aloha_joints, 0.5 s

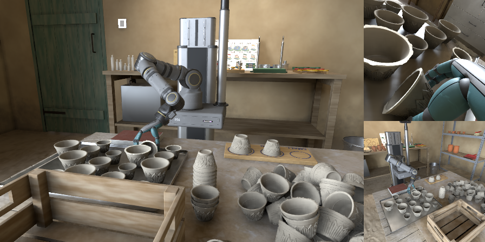R joints 56 69 67 114 60 -77 -31, 525 -79 34, 33 7 -94, 25 -97 1, 65, tips 12 0 105, 18 78 105, 4 78 106. Torso joints 243. Base. Camera 1384 247 379, -95 -21 -25, -22 98 0
[0.977, 1.201, 1.174, 1.997, 1.041, -1.342, -0.542, 0.81, 0.012, 0.000, 0.105, 0.018, 0.078, 0.105, 0.004, 0.078, 0.106, 0.243, 0.000, 0.000, 0.000]

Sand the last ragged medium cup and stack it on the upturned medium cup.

[1.137, 1.300, 1.038, 2.242, 0.355, -1.295, 0.049, 0.81, 0.013, 0.000, 0.105, 0.018, 0.079, 0.105, 0.004, 0.078, 0.106, 0.243, 0.000, 0.000, 0.000]
